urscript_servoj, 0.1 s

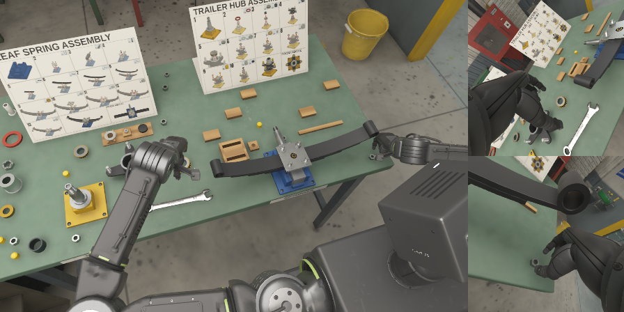R joints 67 81 -96 133 28 -64 86, 414 -315 40, 0 0 -100, 96 -27 0, 16, tips 13 19 104, 13 59 106, 6 37 62, -8 34 55, -18 33 50. L joints 105 85 -94 122 89 -62 13, 452 310 234, 0 0 -100, -90 43 0, 45, tips 13 0 104, 13 -79 106, 6 -37 62, -8 -34 55, -18 -33 50. Torso joints 712. Base. Camera 41 323 988, 45 -17 -88, -30 -95 3
servoj([1.1700, 1.4214, -1.6771, 2.3135, 0.4870, -1.1167, 1.5023]) # right
rq_move(204) # right
set_thumb([0.013, 0.019, 0.104]) # right
set_index([0.013, 0.059, 0.106]) # right
set_middle([0.006, 0.037, 0.062]) # right
set_ring([-0.008, 0.034, 0.055]) # right
set_little([-0.018, 0.033, 0.050]) # right
servoj([1.8354, 1.4897, -1.6434, 2.1319, 1.5533, -1.0902, 0.2346]) # left
rq_move(112) # left
set_thumb([0.013, 0.000, 0.104]) # left
set_index([0.013, -0.079, 0.106]) # left
set_middle([0.006, -0.037, 0.062]) # left
set_ring([-0.008, -0.034, 0.055]) # left
set_little([-0.018, -0.033, 0.050]) # left
set_torso([0.712])
set_base([0.000, 0.000, 0.0000])

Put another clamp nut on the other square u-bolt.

servoj([1.1555, 1.4033, -1.6844, 2.2984, 0.4656, -1.1177, 1.5258]) # right
set_thumb([0.012, 0.019, 0.104]) # right
set_index([0.012, 0.058, 0.106]) # right
rq_move(113) # left
set_middle([0.006, -0.036, 0.061]) # left
set_ring([-0.008, -0.034, 0.054]) # left
set_base([0.000, 0.000, -0.0001])
